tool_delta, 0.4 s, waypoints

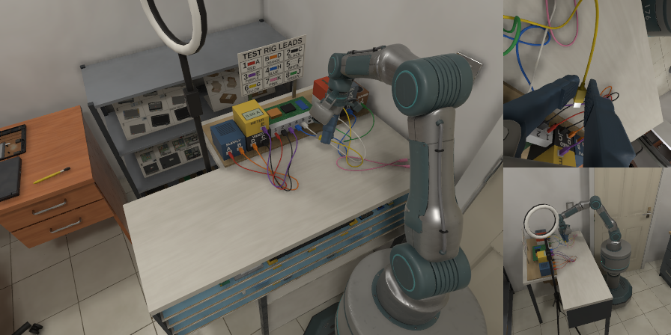R 214 739 807, -14 96 -24, -43 -28 -86, 15. Base. Camera 873, -4 73 68, 100 6 0

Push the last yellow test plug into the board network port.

R475415486501483557486 B500500500
